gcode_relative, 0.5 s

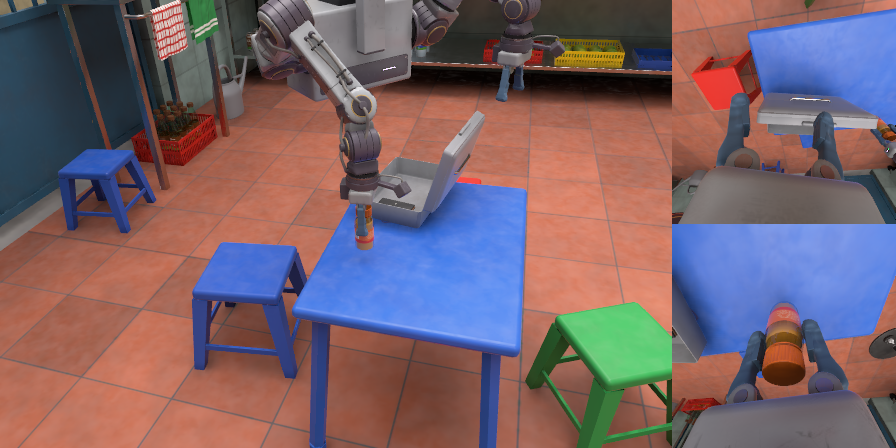R 407 -226 565, 0 0 -100, 73 -69 0, 39. L 386 184 752, 0 0 -100, 33 -94 0, 72. Base. Camera 1209 -739 1178, -74 41 -54, 51 86 -5

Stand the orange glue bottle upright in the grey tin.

T1 G91 G1 X-55.7 Y78.0 Z41.6 A-0.1 B-0.3 C4.2 S34.2
